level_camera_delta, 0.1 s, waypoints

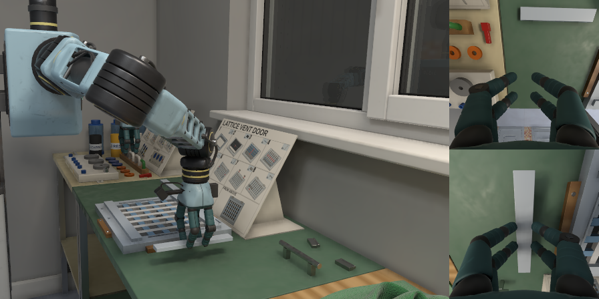R -58 367 900, -1 100 0, -46 0 89, 21, tips 19 -18 130, 19 19 131, -19 19 131, -19 -18 131. L -339 284 1522, 0 100 1, 46 1 -89, 21, tips 19 19 131, 19 -19 131, -19 -19 131, -19 19 131. Base. Camera 421, 0 18 98, 100 -3 0

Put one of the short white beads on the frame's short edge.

R482496544500500499486t500509497i500484494m500484494r500516494 L500501501500500500499t500500500i500500500m500500500r500499500 B500500500
